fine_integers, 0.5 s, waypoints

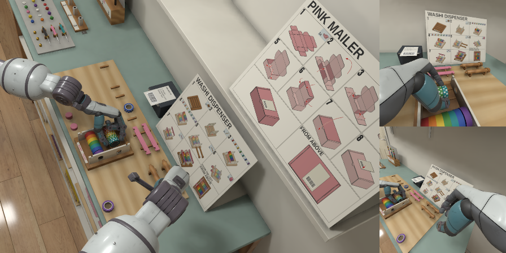R 755 -346 294, -12 29 -95, 92 40 0, 26, tips 21 35 153, 30 81 155, 6 81 155. L 755 29 56, 2 -60 -80, -100 -3 0, 24, tips 21 -27 153, 22 -87 154, 9 -56 80. Base. Camera 403 -839 1388, 39 48 -79, 88 -45 16
75469,-34561,29432,-15730,-23926,-2553,2623,2110,3454,15319,3006,8092,15475,557,8143,15461,75517,2914,5551,18890,-18271,6249,2446,2116,-2676,15295,2225,-8728,15446,906,-5596,7958,0,0,0

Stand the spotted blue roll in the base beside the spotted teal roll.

75464,-34525,29458,-15710,-23957,-2542,2634,2096,3470,15318,3005,8139,15459,559,8150,15460,76055,3424,10865,18942,-19901,4792,2779,2124,-2474,15293,2204,-9077,15465,807,-5391,9083,26,105,0
